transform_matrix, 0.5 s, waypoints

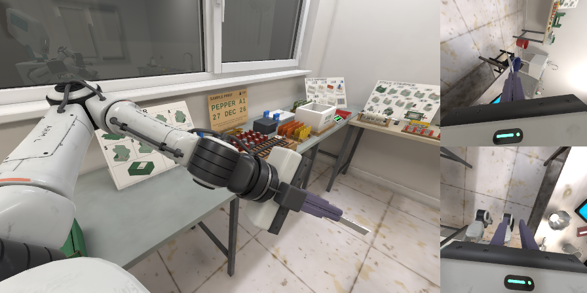R 318 -170 183, 0 0 -100, 1 -100 0, 32. L 454 72 225, 66 -55 -51, 60 -1 80, 0. Base. Head 43 28. Camera 135 63 496, 64 60 -48, 69 -73 0
right matrix: 1.000 0.006 0.001 0.318 0.006 -1.000 -0.001 -0.170 0.001 0.001 -1.000 0.183; gripper: 0.032
left matrix: 0.447 0.604 0.660 0.454 0.832 -0.011 -0.554 0.072 -0.328 0.797 -0.507 0.225; gripper: 0.000
base: 0.000 0.000 0.000
head: 0.755 0.496

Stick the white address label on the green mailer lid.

right matrix: 1.000 0.006 -0.001 0.319 0.006 -1.000 -0.001 -0.171 -0.001 0.001 -1.000 0.182
left matrix: 0.447 0.605 0.659 0.455 0.832 -0.012 -0.554 0.072 -0.328 0.796 -0.509 0.224
base: -0.059 -0.001 -0.001
head: 0.753 0.498
